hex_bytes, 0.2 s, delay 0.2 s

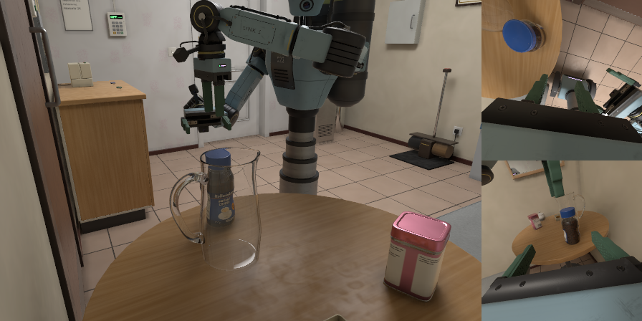R -96 237 931, 28 11 -95, -96 0 -28, 110. L -68 159 811, 1 100 1, -50 0 87, 53. Camera 402, 0 34 94, 100 1 0

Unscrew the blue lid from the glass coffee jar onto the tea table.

8008008008008008000008E061A8227FF8108004CC
